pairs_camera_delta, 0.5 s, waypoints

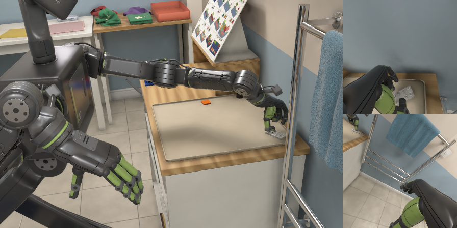R -122 144 681, 6 88 47, 100 -6 -3, 96, tips 15 -12 123, 21 106 124, 4 106 125, -13 107 122, -28 104 102. L 362 49 1245, 22 93 28, -76 35 -55, 26, tips 16 -18 107, 16 -76 108, 6 -44 74, -10 -40 66, -21 -39 59. Base. Camera 679, -6 -88 -47

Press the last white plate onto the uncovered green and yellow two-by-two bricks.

R: position x=+0 y=+0 z=+0 rotation rx=+0.0 ry=+0.0 rz=-0.1 | L: position x=-2 y=+30 z=+13 rotation rx=+0.0 ry=-0.4 rz=-0.1 grip=+1 thumb thumb_x=+0 thumb_y=+0 thumb_z=+0 index index_x=+0 index_y=+0 index_z=+0 middle middle_x=+0 middle_y=+0 middle_z=-1 ring ring_x=+0 ring_y=+0 ring_z=+0 little little_x=+0 little_y=+0 little_z=+0
